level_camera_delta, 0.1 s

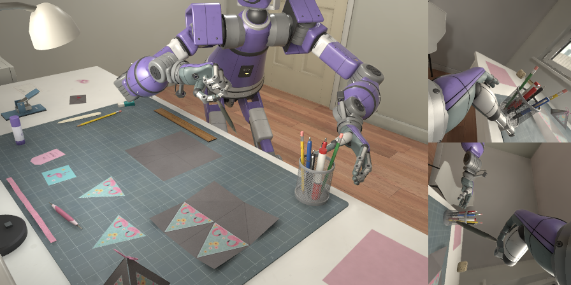R 13 350 865, 25 31 -92, 89 -45 9, 0, tips 18 39 106, 19 51 108, 6 44 64, -10 42 56. L 311 493 801, -74 34 -58, -62 -1 79, 96, tips 15 12 123, 21 -106 124, 4 -106 125, -13 -107 122. Camera 559, 1 48 88, 100 -1 0

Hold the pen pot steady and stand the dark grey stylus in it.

R538487484486489504500t501505497i501495496m500500500r500500501 L500500500
